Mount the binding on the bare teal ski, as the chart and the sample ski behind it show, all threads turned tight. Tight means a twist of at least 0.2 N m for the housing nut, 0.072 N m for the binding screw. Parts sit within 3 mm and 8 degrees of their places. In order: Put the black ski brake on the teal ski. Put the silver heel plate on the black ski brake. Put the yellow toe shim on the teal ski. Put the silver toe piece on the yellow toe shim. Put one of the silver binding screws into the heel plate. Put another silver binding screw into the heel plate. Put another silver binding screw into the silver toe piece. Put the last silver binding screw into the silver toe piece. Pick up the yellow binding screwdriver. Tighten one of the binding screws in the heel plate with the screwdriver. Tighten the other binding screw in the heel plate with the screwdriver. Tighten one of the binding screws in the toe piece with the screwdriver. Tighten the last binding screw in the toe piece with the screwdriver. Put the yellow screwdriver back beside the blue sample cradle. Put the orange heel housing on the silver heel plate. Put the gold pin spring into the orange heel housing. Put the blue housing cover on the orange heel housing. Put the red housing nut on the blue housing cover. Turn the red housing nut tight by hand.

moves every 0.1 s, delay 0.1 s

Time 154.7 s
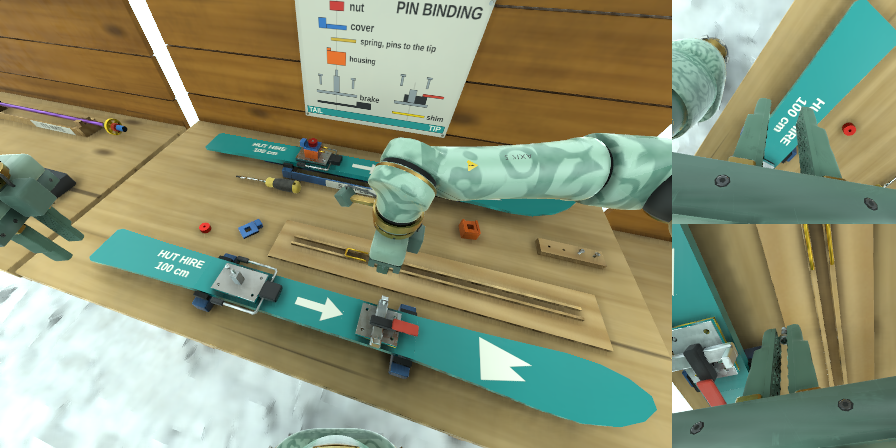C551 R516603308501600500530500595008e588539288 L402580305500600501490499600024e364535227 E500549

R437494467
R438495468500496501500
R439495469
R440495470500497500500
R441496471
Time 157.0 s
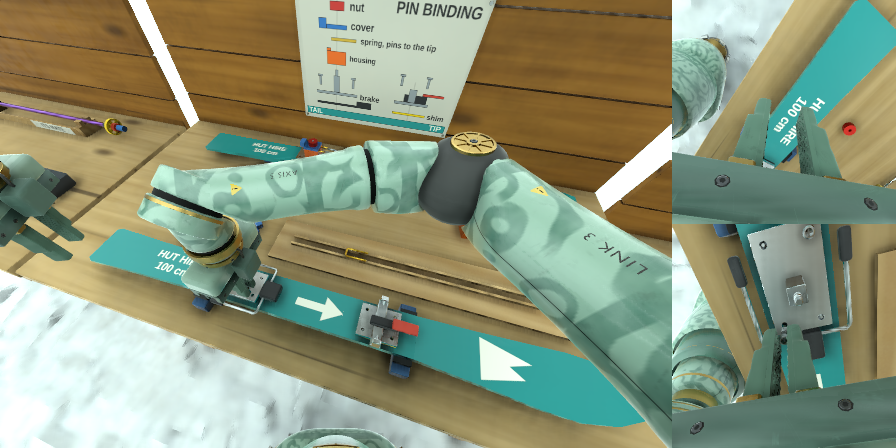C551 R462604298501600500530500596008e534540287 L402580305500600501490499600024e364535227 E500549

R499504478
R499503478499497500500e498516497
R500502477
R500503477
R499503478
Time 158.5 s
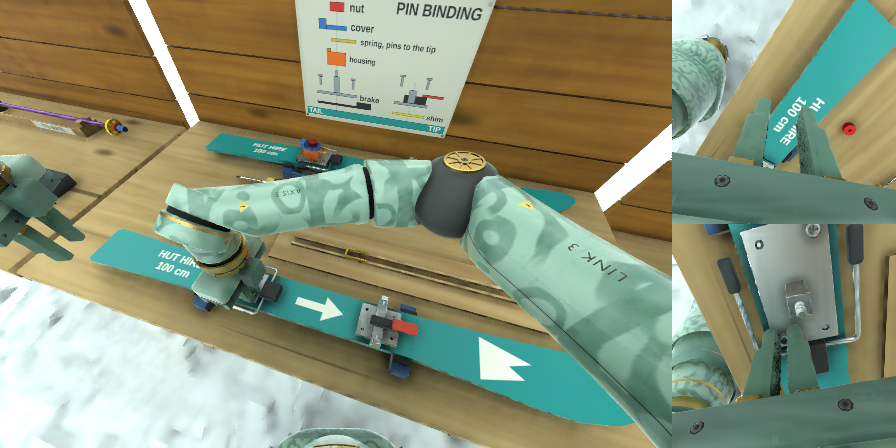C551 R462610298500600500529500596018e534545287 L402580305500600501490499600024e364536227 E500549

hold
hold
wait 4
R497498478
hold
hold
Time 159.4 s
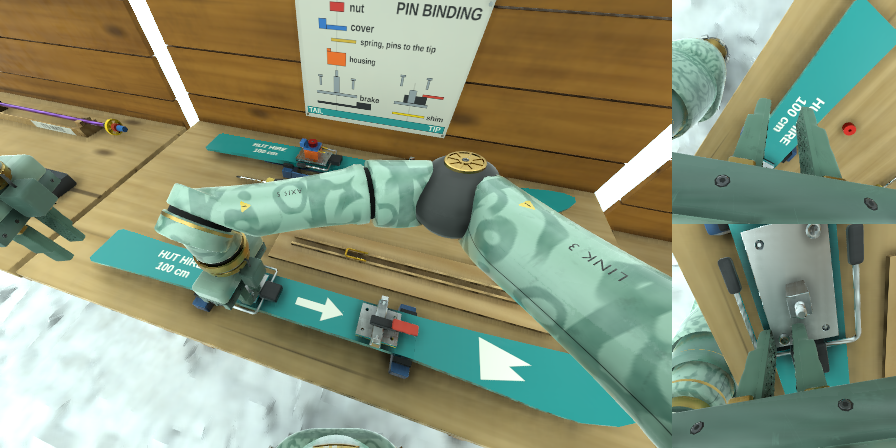C551 R462610298500600500529500596016e534545287 L402580305500600501490499600024e364535227 E500549

hold
R499484477
R501469478500497500500
R513465480
R528470482499497499500
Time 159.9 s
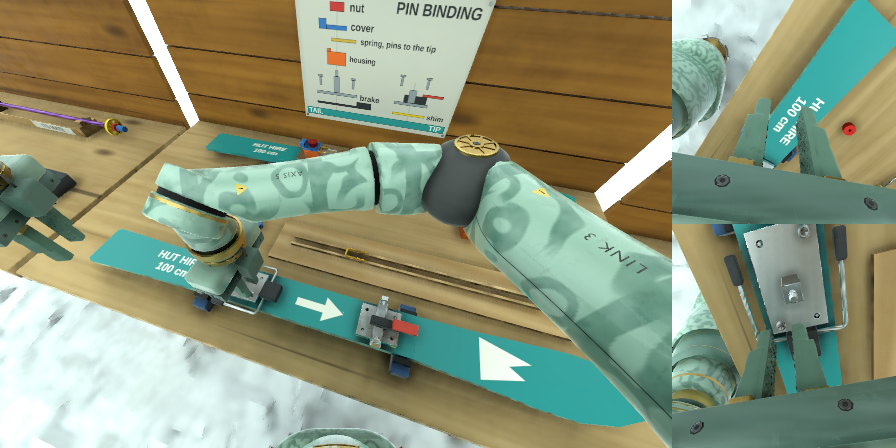C551 R465600299500600501529499596016e538539288 L402580305500600501490499600024e364536228 E500549

R545484486
R556499486499497499504
R561506486e558514506
R561507485499496499500
R560508484498495499500
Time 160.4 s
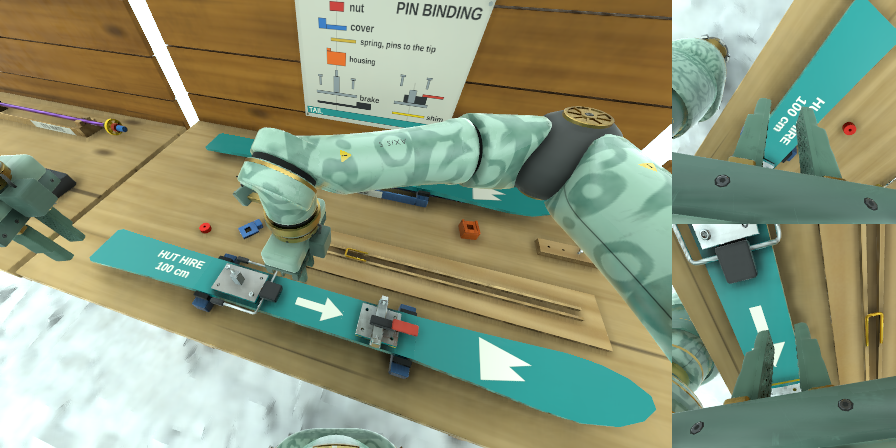C551 R494597305500600501530499596020e567537292 L402580305500600501490499600024e364535227 E500549

R559507483
R559507483499494500500
R557507482499493500500
R556507481498492499500
R554506481498491499500
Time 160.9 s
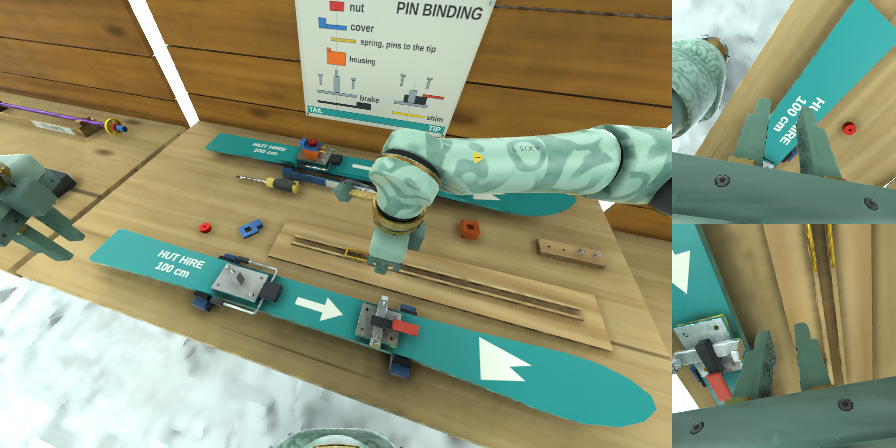C551 R532602311500600500529500596020e600536283 L402580305500600501490499600024e364535227 E500549

R552506481499490500500
R550506481e525510481
R548506482498490501500
R546506483
R543505484
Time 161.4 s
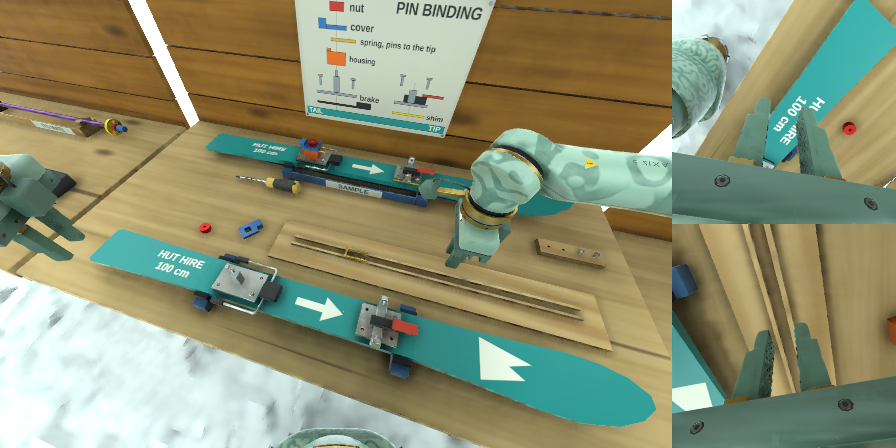C551 R563605316499600500529500596020e624537262 L402580305500600501490499600024e364535227 E500549

R540505486
R539505488499489502500
R537506489
R538506489
R538506490499490501500
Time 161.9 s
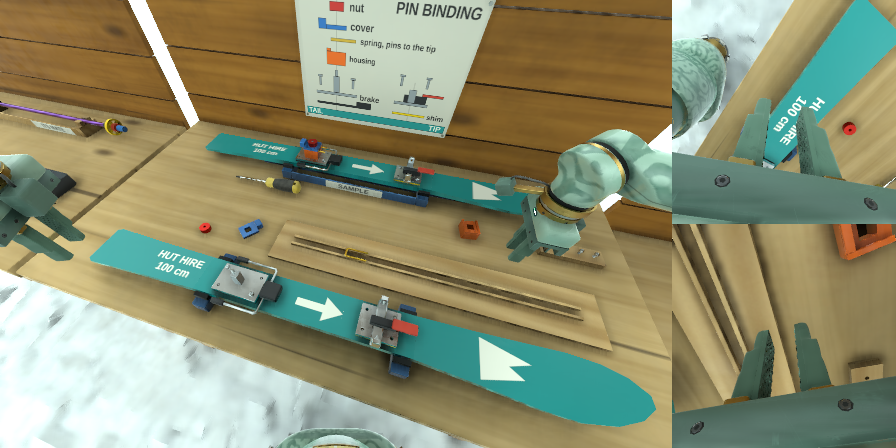C551 R597609321499600500529501596020e634537246 L402580305500600501490499600024e364535227 E500549

R537506491499491502500
R537506491
R535506491
R530506489
R516505487499490503500
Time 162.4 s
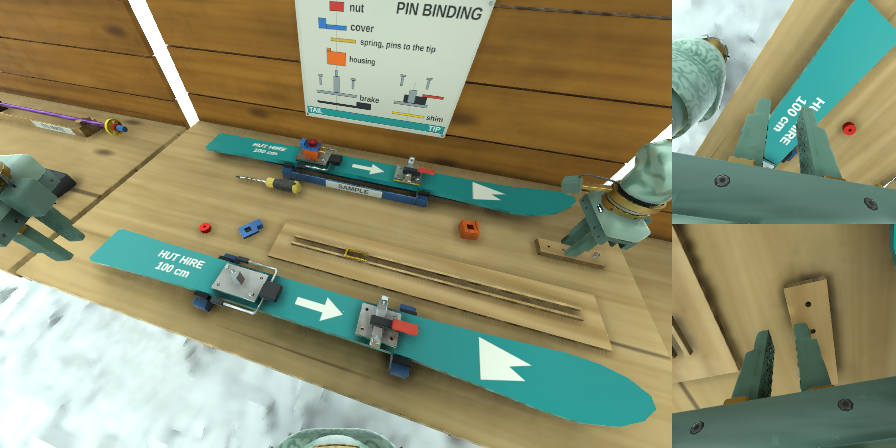C551 R630613327499600499529501596020e635538242 L402580305500600501490499600024e364535227 E500549

R501504486
R487502483
hold
hold
hold
R473502479
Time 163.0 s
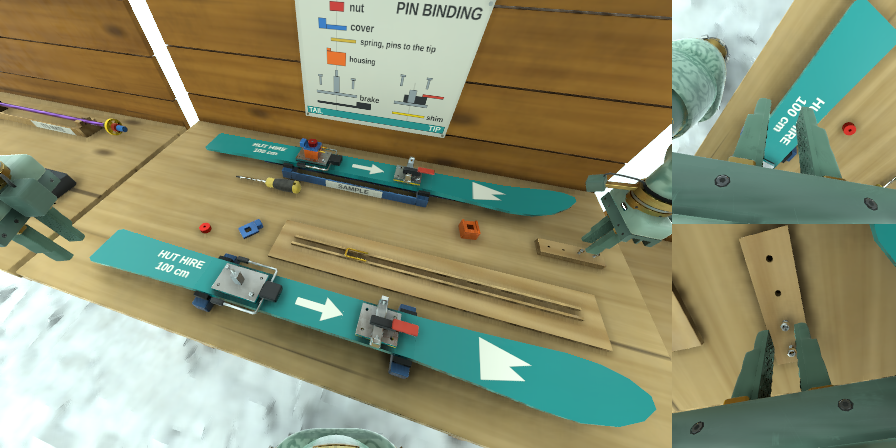C551 R637613328500600500529500596020e635538243 L402580305500600501490499600024e364535227 E500549

hold
R472505478
R471511479
R470514479
R470513479
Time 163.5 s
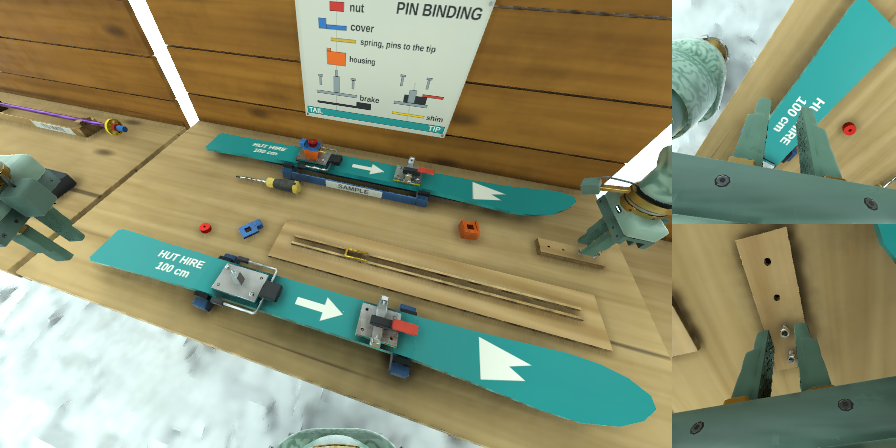C551 R637618329500600500529500596020e634540244 L402580305500600501490499600024e364535227 E500549

R471508479
R471503479
hold
R471501478498489505480
hold
hold
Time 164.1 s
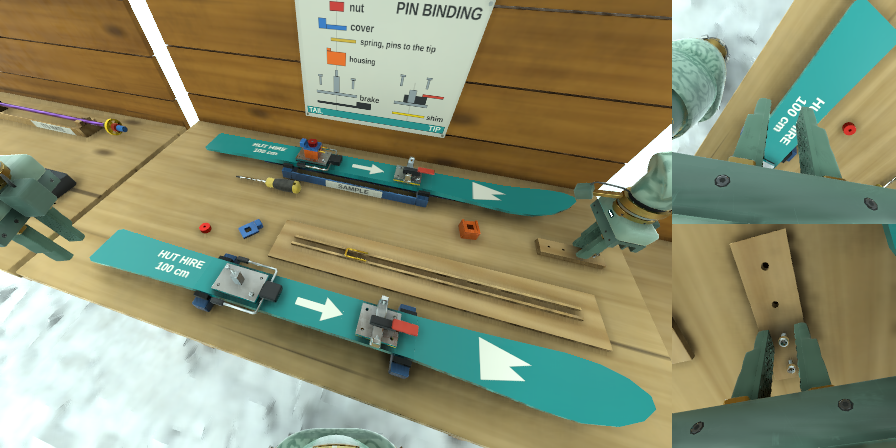C551 R637619329500600500529500596008e634540245 L402580305500600501490499600024e364535227 E500549

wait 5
R470501477
hold
hold
hold
R470489477499490504500
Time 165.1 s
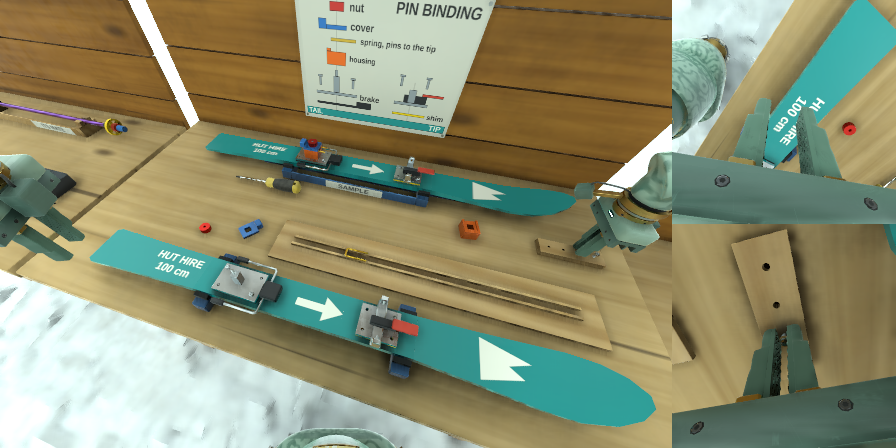C551 R636619329500600500529500596008e634540245 L402580305500600501490499600024e364535227 E500549

R467478476499492503500
R451478472499499503500
R434485467498506503500
R424490464498510502500
R420491463498511502500
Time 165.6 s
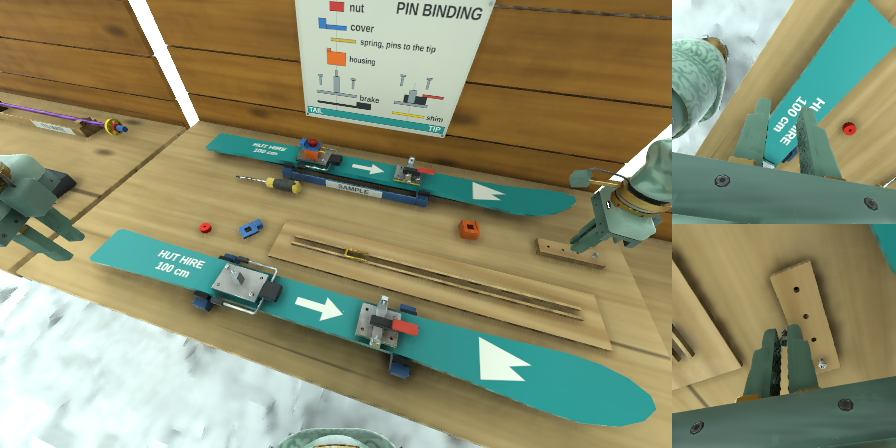C551 R621609324501600500549499587008e636538240 L402580305500600501490499600024e364535227 E500549

R418490463499511503500
R418490463499511503500e479503548
R417490463499511502500
R419490462498511502500
R422490460498511502500
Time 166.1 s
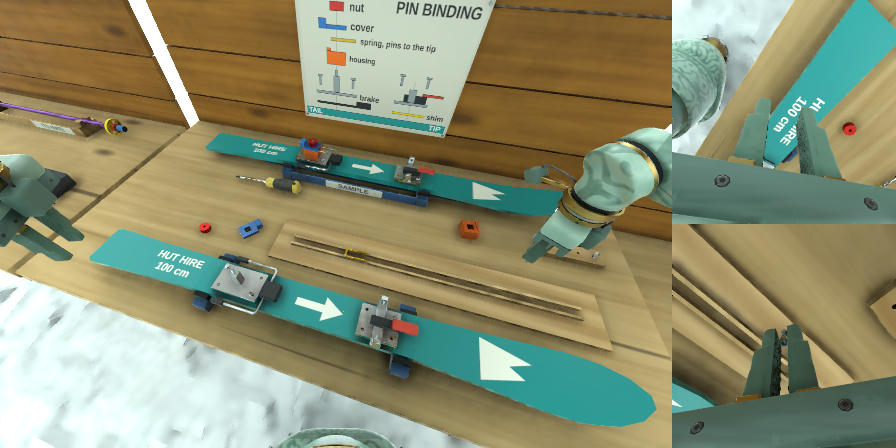C551 R589604315501600500580499560008e634537244 L402580305500600501490499600024e364535227 E500549

R423490459499510502500
R425490459499511501500
R427490459499511501500
R429490459499511501500
R431489458499512501500
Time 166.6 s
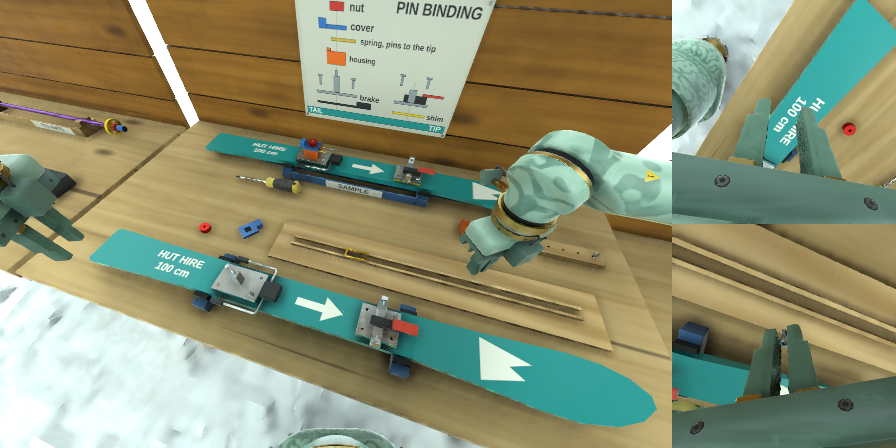C551 R557599305501600500597499525008e624539262 L402580305500600501490499600024e364535227 E500549

R433489459500513501500
R435490460500514501500
R436492462500515501500e441509542
R438495464500516501500e441511535
R447501468500514501500
